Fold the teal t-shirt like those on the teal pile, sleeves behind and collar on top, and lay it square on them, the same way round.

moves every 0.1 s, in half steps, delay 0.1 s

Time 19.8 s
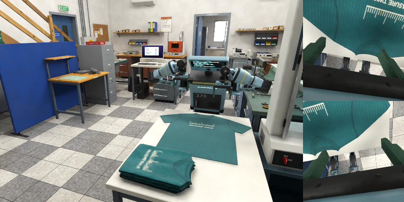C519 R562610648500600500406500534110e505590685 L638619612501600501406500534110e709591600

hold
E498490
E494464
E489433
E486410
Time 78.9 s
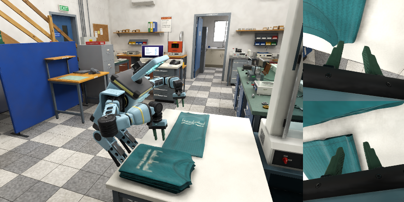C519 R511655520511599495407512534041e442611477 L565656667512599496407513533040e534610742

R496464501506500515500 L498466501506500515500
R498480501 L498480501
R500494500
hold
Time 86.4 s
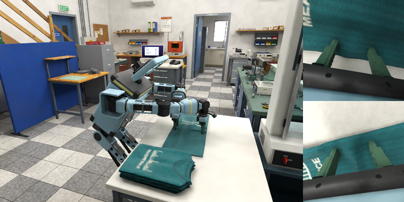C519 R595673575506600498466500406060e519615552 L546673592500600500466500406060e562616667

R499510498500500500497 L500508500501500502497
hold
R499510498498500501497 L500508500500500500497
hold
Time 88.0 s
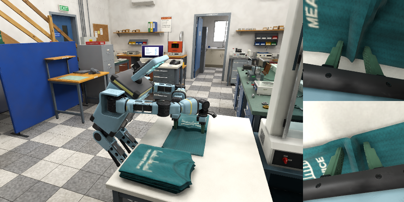C519 R595673575506600497466500406040e518615551 L546673592500600500466500406040e562616667

R502510499500500500497 L500508500502500499497
R501510497500500500500
R499510498501500502497 L500510500501500502497
hold
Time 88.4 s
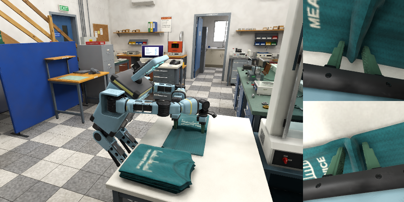C519 R595673575506600498466500406035e518615552 L546673592501600501466501406035e562616666

R500510500498500501497 L503508501500500500497
hold
R499510498500500500497 L501510502500500500497
hold
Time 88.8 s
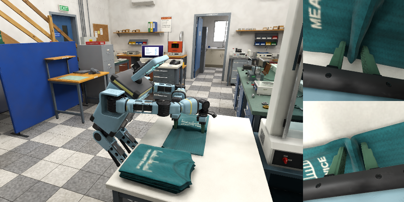C519 R595673575506600497466500406031e519615552 L546673592500600500466500406030e562616667

R501510497501500502497 L501508502501500502497
hold
R500510500498500501497 L500510500502500499497
hold
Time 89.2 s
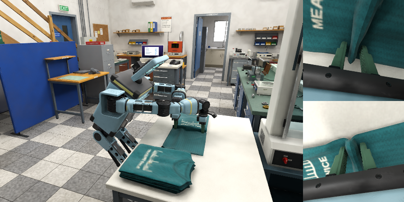C519 R595673575506600498466500406026e519615552 L546673592500600500466500406026e562616667

R499510498500500500497 L502508499501500502497
hold
R502510499501500502497 L501510502500500500497
hold
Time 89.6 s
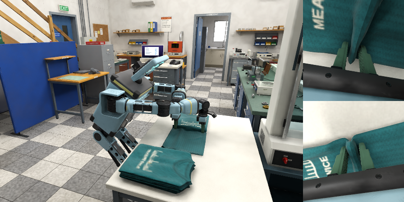C519 R595673575506600498466500406022e518615551 L546673591500600500466500406021e562616667

R500510500498500501497 L501508502500500500497
hold
R499510498500500500497 L501510502503500501497
hold
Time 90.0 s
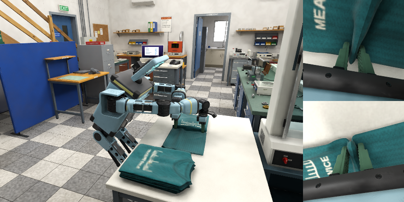C519 R595673575506600497466499406018e519615552 L546673592500600500466500406016e562616667

R501510497501500502497 L502508499500500500497
hold
R500510500498500501497 L501508502500498500497
hold
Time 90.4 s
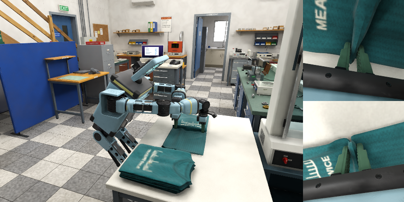C519 R595673575506600497466500406015e519615552 L546673592500600500466500406013e562616667

R499510498500500500497 L500510500501500502497
hold
R499510498501500502497 L500508500500500500497
hold
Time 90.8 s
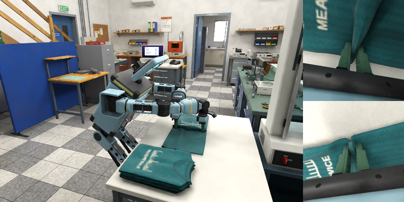C519 R595673575506600497466500406012e518615551 L546673592500600500466500406011e562617667

R499510498500500500497
hold
hold
hold
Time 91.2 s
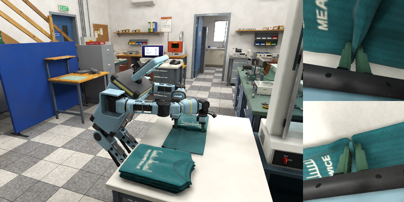C519 R595673575507600498466500406010e518615551 L546673592500600500466500406011e562617667

R502512499499502503497
R502510499499502503507 L501510502
R500510500500500500507 L503510501503500501497
L501508502503500501507
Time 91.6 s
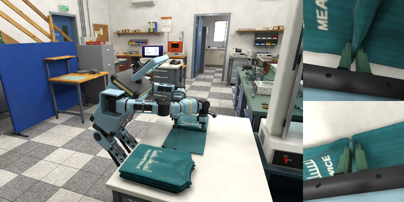C519 R595673575506600497465499406009e519615553 L546673592500600500466500406010e562617667

hold
L503510501
hold
L501508502
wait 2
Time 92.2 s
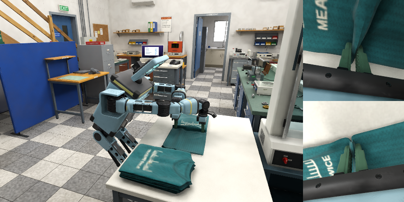C519 R595673575506600497466500406009e518615551 L546673592500600500466500406010e562617666

hold
L503510501
hold
hold
R499510498501500502490 L501510502500500500490
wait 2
R500508500498500501500 L501508502
